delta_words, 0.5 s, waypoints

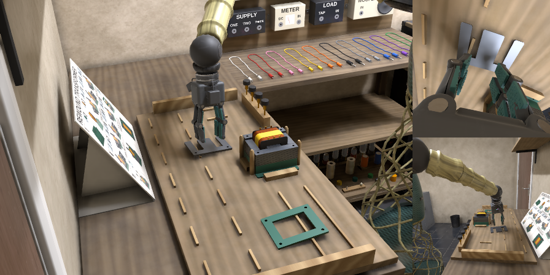R -23 646 1126, 0 98 -21, 92 8 38, 48. Camera 728, -3 51 86, 100 5 0

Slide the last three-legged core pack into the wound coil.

R right 1 down 34 tipaway 0
